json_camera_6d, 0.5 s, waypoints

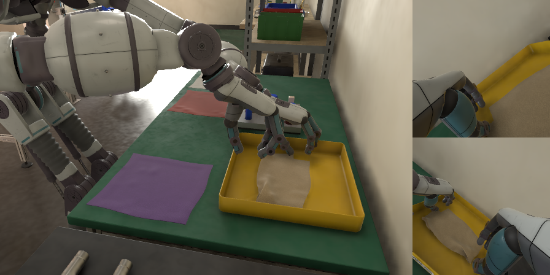R 99 20 723, 1 88 47, 100 3 -8, 30, tips 21 32 153, 30 83 155, 6 83 154. L 270 32 940, 34 87 37, -87 14 47, 31, tips 21 -32 153, 29 -84 154, 6 -83 154. Base. Camera 1303, 0 -88 -47
{"right": {"position": [0.099, 0.020, 0.723], "rotation": [0.087, -0.467, 0.880, 0.996, 0.033, -0.081], "gripper": 0.030, "thumb": [0.021, 0.032, 0.153], "index": [0.030, 0.083, 0.155], "middle": [0.006, 0.083, 0.154]}, "left": {"position": [0.270, 0.032, 0.940], "rotation": [-0.357, 0.478, -0.803, -0.871, 0.140, 0.471], "gripper": 0.031, "thumb": [0.021, -0.032, 0.153], "index": [0.029, -0.084, 0.154], "middle": [0.006, -0.083, 0.154]}, "base": [0.000, 0.000, 0.000]}

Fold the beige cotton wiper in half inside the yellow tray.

{"right": {"position": [0.099, 0.020, 0.723], "rotation": [0.087, -0.467, 0.880, 0.996, 0.033, -0.081], "gripper": 0.030, "thumb": [0.021, 0.032, 0.153], "index": [0.030, 0.084, 0.155], "middle": [0.006, 0.083, 0.154]}, "left": {"position": [0.276, 0.035, 0.938], "rotation": [-0.357, 0.477, -0.803, -0.871, 0.141, 0.471], "gripper": 0.031, "thumb": [0.021, -0.032, 0.153], "index": [0.030, -0.084, 0.154], "middle": [0.006, -0.083, 0.154]}, "base": [0.000, 0.000, 0.000]}
